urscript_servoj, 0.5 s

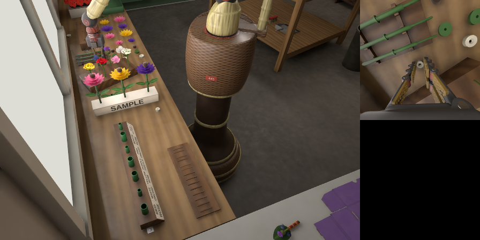R joints 83 59 26 55 0 40 -103, 117 -716 874, 0 1 -100, -34 94 1, 22. Torso joints 419. Base. Camera 1239 148 1772, -65 -20 -73, -30 95 0
servoj([1.4505, 1.0262, 0.4581, 0.9544, -0.0010, 0.7030, -1.7964])
rq_move(213)
set_torso([0.419])
set_base([0.000, 0.000, 0.0000])

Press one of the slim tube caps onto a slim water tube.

servoj([1.4494, 1.0279, 0.4566, 0.9527, -0.0023, 0.7058, -1.7943])
rq_move(233)
